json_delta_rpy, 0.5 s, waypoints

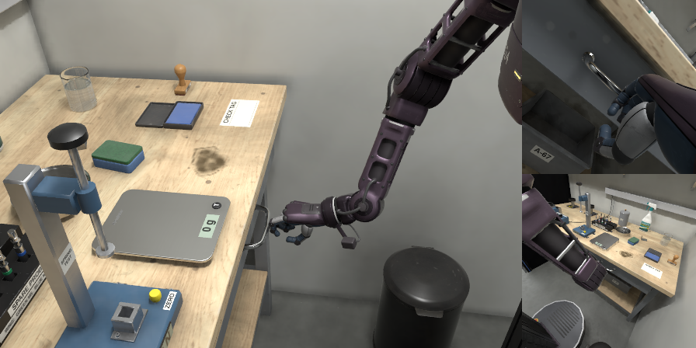R 436 -170 17, 50 1 -86, 86 0 50, 7, tips 15 26 90, 15 54 92, 5 36 62, -9 34 55, -18 33 50. Camera 310 599 786, 17 -78 -60, -98 -18 -4

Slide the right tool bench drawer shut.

{"arm": {"position": {"x": 40.6, "y": -0.4, "z": 0.8}, "rotation": {"roll": -0.1, "pitch": 0.1, "yaw": -0.1}, "grip": 0.10, "thumb": {"thumb_x": 0.1, "thumb_y": 0.1, "thumb_z": 0.0}, "index": {"index_x": -0.8, "index_y": 1.2, "index_z": 0.2}, "middle": {"middle_x": 0.0, "middle_y": 0.4, "middle_z": -0.6}, "ring": {"ring_x": -0.1, "ring_y": -0.1, "ring_z": -0.7}, "little": {"little_x": 0.3, "little_y": 0.0, "little_z": 0.2}}}
